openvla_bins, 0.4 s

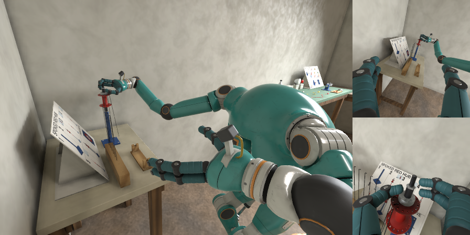R -385 -150 898, -56 29 -77, -77 -53 36, 28, tips 0 -23 129, 12 22 131, -12 22 130. L 14 63 370, -68 -18 71, 70 -44 56, 126, tips 0 75 145, 12 -74 147, -12 -74 147. Base. Camera 525, 2 -93 -37

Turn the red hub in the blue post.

128 128 128 128 128 128 32 128 134 128 128 124 128 128 124 128 128 128 128 128 128 128 255 128 128 128 128 128 128 128 128 128 128 128 128
